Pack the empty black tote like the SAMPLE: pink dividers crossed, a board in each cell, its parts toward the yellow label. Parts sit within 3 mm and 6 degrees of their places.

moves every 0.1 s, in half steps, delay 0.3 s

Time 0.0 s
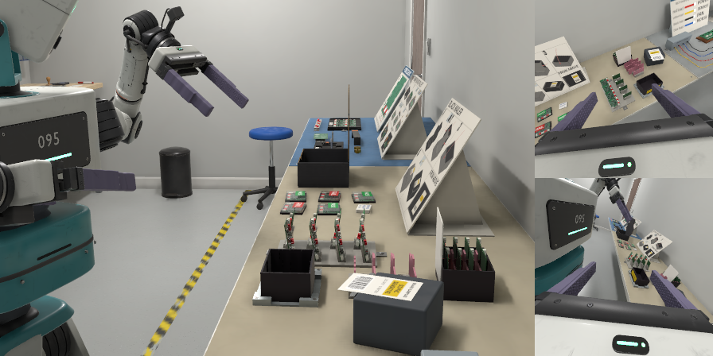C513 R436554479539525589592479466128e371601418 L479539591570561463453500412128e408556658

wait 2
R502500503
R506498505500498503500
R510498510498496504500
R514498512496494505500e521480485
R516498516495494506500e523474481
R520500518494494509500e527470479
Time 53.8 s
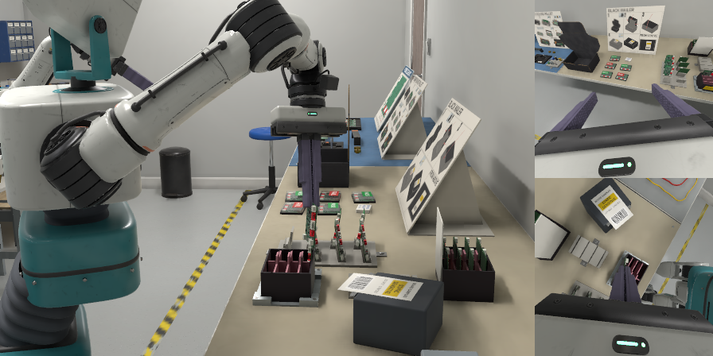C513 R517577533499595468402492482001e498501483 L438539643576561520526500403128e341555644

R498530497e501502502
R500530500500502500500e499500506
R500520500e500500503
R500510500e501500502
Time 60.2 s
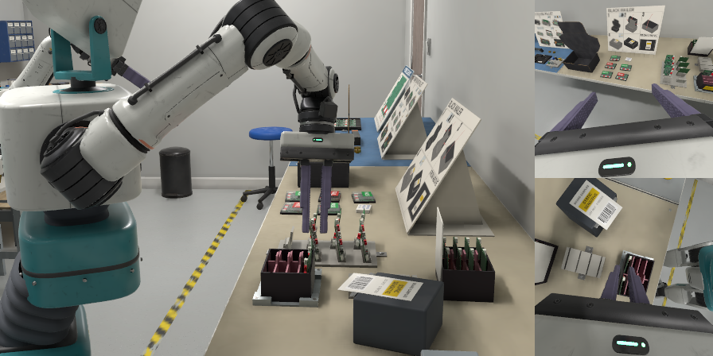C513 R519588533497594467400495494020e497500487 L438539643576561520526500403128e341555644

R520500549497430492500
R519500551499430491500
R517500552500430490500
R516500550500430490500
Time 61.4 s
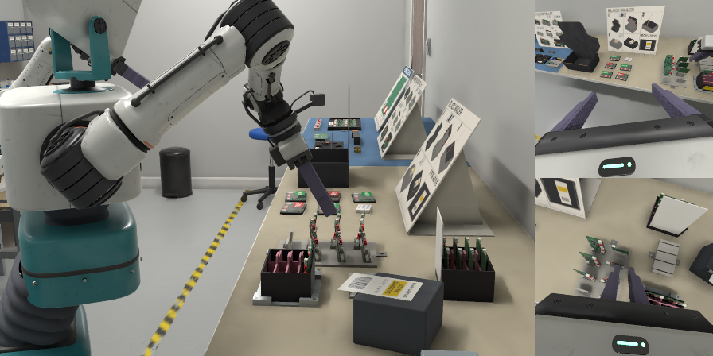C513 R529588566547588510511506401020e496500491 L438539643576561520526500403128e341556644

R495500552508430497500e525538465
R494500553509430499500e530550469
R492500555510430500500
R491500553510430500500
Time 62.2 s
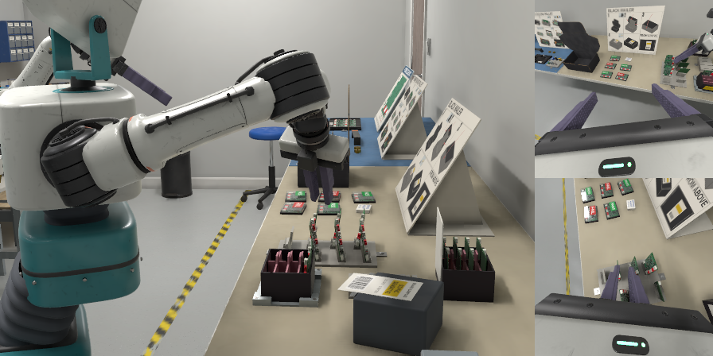C513 R526588590511582556591514462020e508519478 L438539643576561520526500403128e341555644

R497512507
R501510502500498500500
R500508500
hold
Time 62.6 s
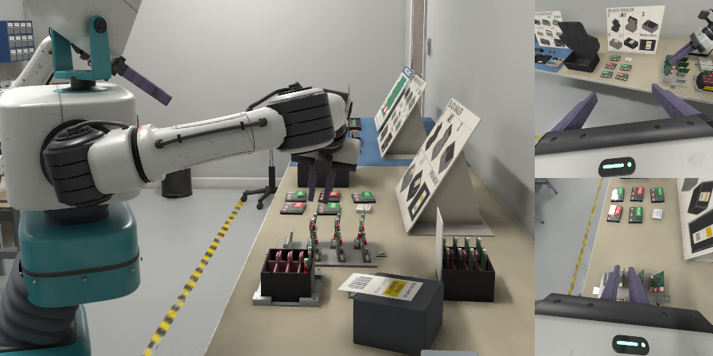C513 R525590596494580560598516487020e511531482 L438539643576561520526500403128e341555644

hold
hold
R500504500
R500510500
R497520500
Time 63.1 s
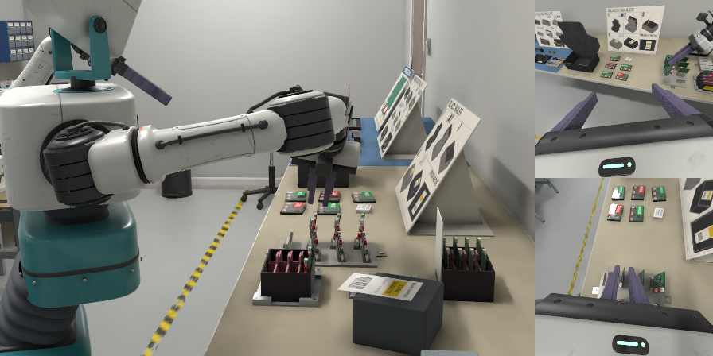C513 R525591596494580560598516488020e511532483 L438539643576561520526500403128e341555644

R496528501
R497524500
R497514500
R498506501
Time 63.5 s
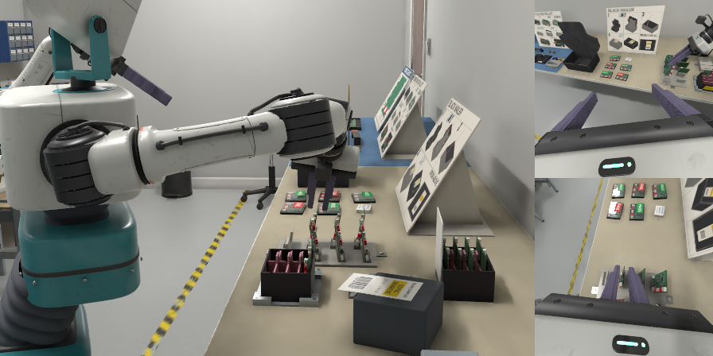C513 R524595596494580560598516488020e511533483 L438539643576561520526500403128e341555644

hold
R500500500
R502500499500500500480
hold
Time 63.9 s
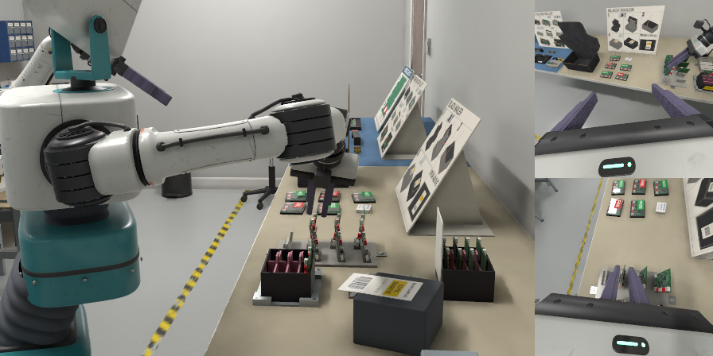C513 R524597596494580560598516488020e511535483 L438539643576561520526500403128e341555644

R500500500
hold
hold
hold
hold
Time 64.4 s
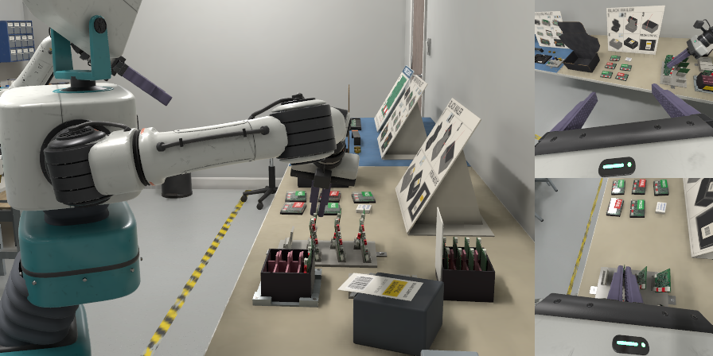C513 R524597596494580560598516488001e511535483 L438539643576561520526500403128e341555644

hold
R502488499
R504472499
R509446499
R512426499
R512422496
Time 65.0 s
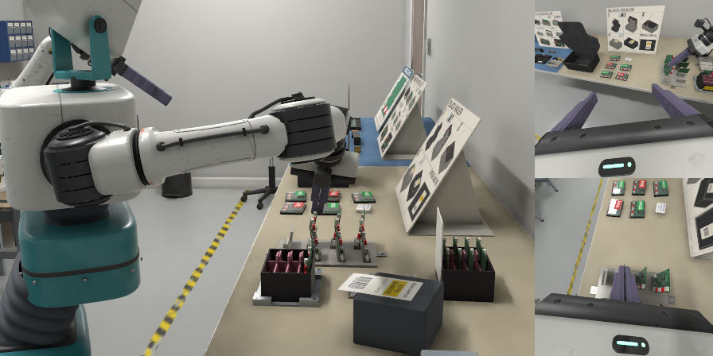C513 R524596596494580560598516488001e511535482 L438539643576561520526500403128e341555644

R507432490
R497458468500500497500
R484482440499498496500
R477496416499498496500e492484413
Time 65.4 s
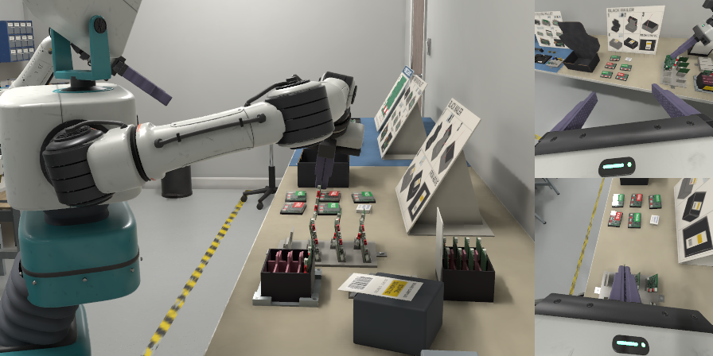C513 R526580595494580560598516488001e510529482 L438539643576561520526500403128e341555644

R472500402499498496500e486488400
R469502397499496496500e479496397
R469502397498496497500
R469500397498496497500
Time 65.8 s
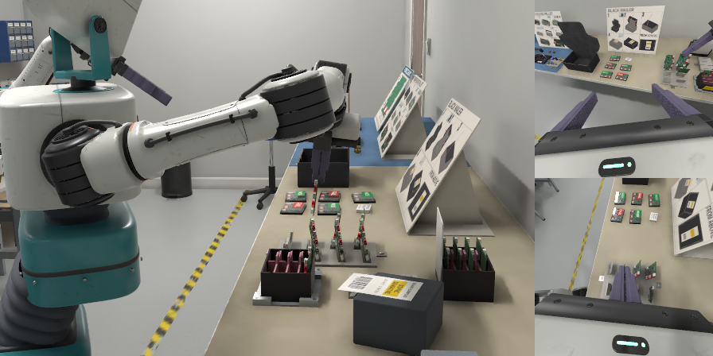C513 R523576580496580560599513489001e509525470 L438539643576561520526500403128e341555644

R468500400499496496500
R474502415
R479508436499498498500
R489520464497498500500
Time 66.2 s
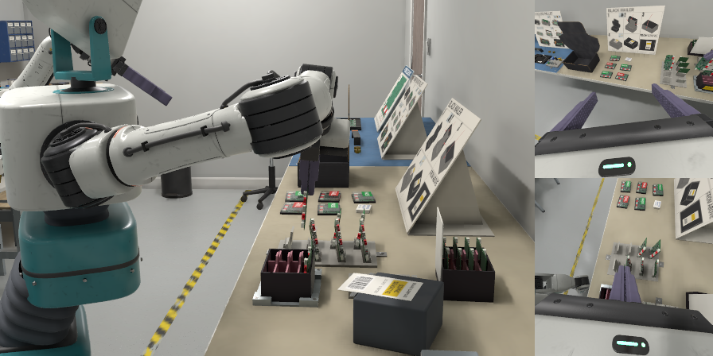C513 R516576558498580560599509491001e503525447 L438539643576561520526500403128e341556644

R495532486
R499530498
R500520500
R500512500
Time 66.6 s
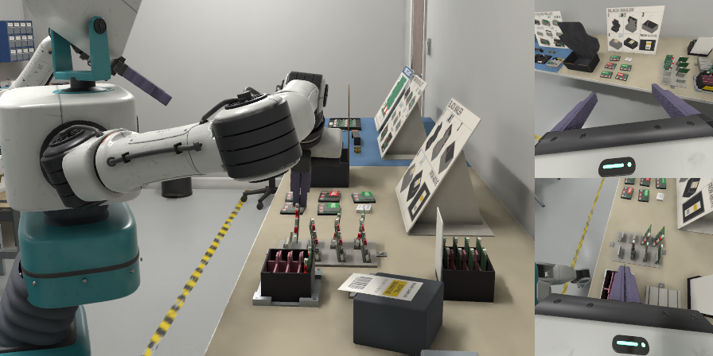C513 R513579546499580559599507492001e496529433 L438539643576561520526500403128e341556644

R500504500
hold
hold
R500504500
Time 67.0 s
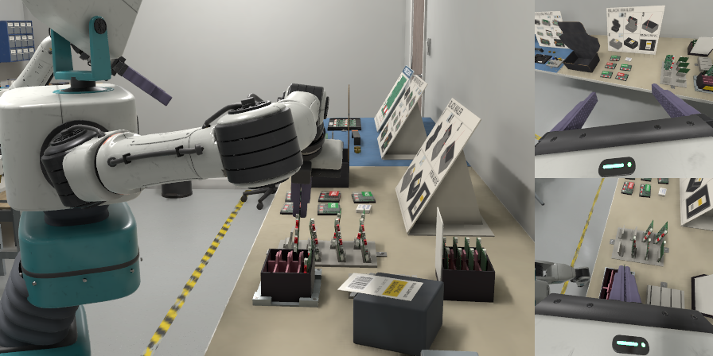C513 R512583546499581559599507492001e497531433 L438539643576561520526500403128e341556644

R500512500
R500524500
R500534500e500506497
R500538500
R500538500
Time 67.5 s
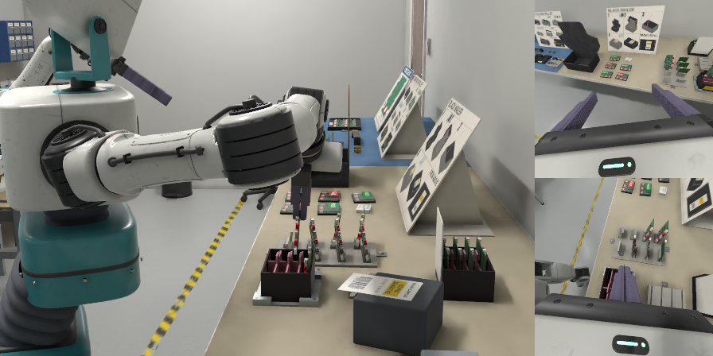C513 R512585546499581559599507492001e497531433 L438539643576561520526500403128e341555644

R500540500
R500538500
R500526500
R500514500
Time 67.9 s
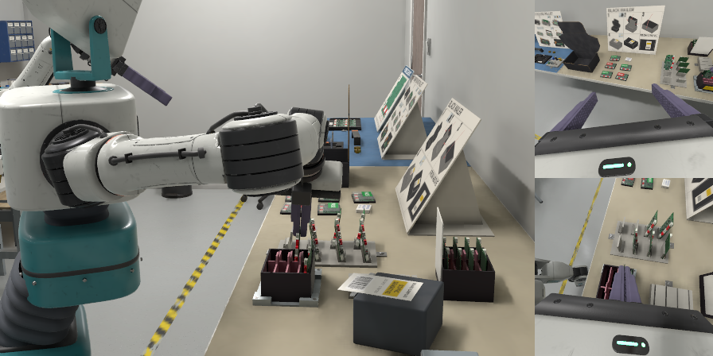C513 R512592546499581559599507492001e497533433 L438539643576561520526500403128e341555644

R500506500
hold
hold
R500500500500500500510
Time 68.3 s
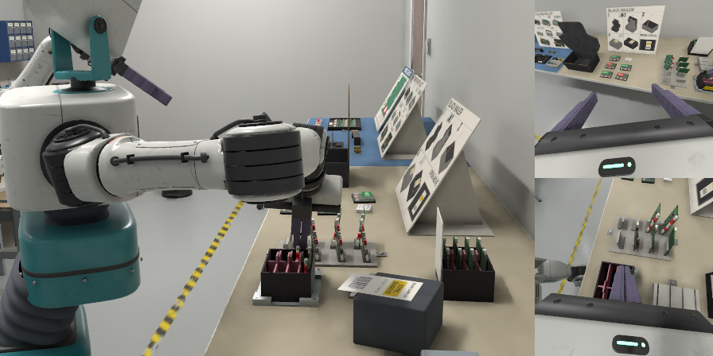C513 R512599546499581559599507492001e498536433 L438539643576561520526500403128e341555644

R500500500500500500507
hold
hold
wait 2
R500490500
